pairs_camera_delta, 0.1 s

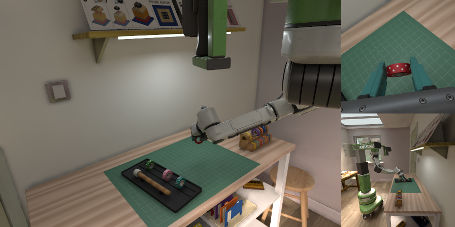R 136 113 1023, -5 42 90, 99 -8 9, 45. Base. Camera 582, -5 -94 -33

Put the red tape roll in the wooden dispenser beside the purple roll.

position x=+51 y=-13 z=+20 rotation rx=+0.5 ry=+9.5 rz=+3.1 grip=-5 | base forward=+0 left=+0 turn_left=+0.0
